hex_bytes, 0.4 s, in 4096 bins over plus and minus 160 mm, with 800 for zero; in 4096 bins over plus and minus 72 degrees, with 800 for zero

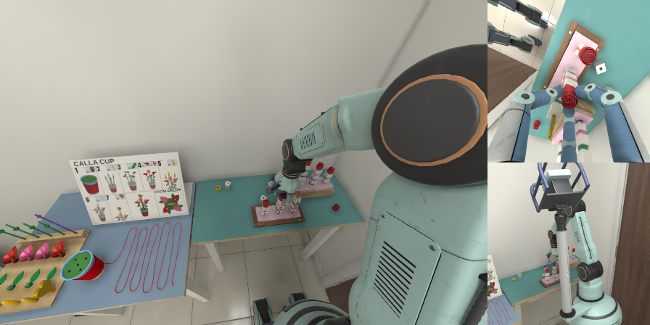R 159 571 359, 0 100 0, -8 0 100, 21, tips 0 -18 145, 17 10 146, -15 10 145. Base. Camera 1523, 0 72 69, 100 0 0

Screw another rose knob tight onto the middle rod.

80E7F480180380AD3CF58800800800800800800800800800800800800
